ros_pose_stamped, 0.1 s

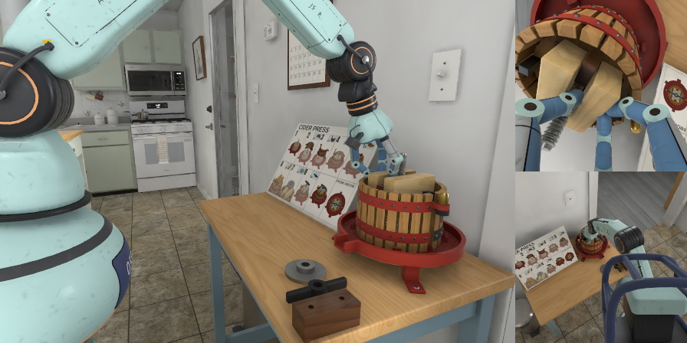R 651 -39 189, 37 -3 -93, 2 100 -2, 21, tips 0 -30 146, 9 9 142, -9 9 142. Base. Camera 149 -559 351, 35 91 -22, 93 -37 -2
pose: {position: {x: 0.6506, y: -0.0388, z: 0.1889}, orientation: {x: 0.009, y: 0.982, z: -0.013, w: 0.190}}
gripper: {position: 0.0214}
thumb: {thumb_x: 0.0000, thumb_y: -0.0305, thumb_z: 0.1462}
index: {index_x: 0.0087, index_y: 0.0094, index_z: 0.1417}
middle: {middle_x: -0.0087, middle_y: 0.0095, middle_z: 0.1422}
base: {forward: 0.0000, left: 0.0000, turn_left: 0.000}

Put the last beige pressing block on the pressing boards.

pose: {position: {x: 0.6505, y: -0.0387, z: 0.1895}, orientation: {x: 0.009, y: 0.982, z: -0.013, w: 0.190}}
gripper: {position: 0.0064}
thumb: {thumb_x: 0.0000, thumb_y: -0.0165, thumb_z: 0.1411}
index: {index_x: 0.0102, index_y: 0.0034, index_z: 0.1412}
middle: {middle_x: -0.0102, middle_y: 0.0030, middle_z: 0.1412}
base: {forward: -0.0001, left: 0.0000, turn_left: 0.000}
